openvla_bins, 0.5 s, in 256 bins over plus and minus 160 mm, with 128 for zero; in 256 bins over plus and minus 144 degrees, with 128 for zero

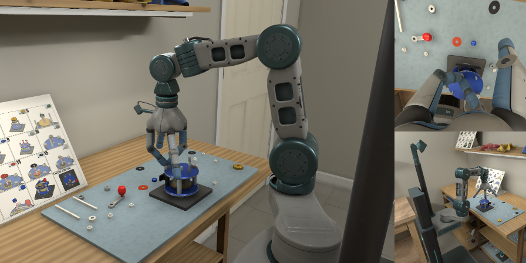R -85 81 975, -2 95 33, 95 -8 29, 0, tips 0 -9 156, 109 0 150, 0 9 156, -116 0 145. Base. Camera 507, 2 -95 -32

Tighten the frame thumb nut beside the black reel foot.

128 128 128 128 122 126 15 128 126 129 134 128 123 128 130 129 127 128 127 128 128 128
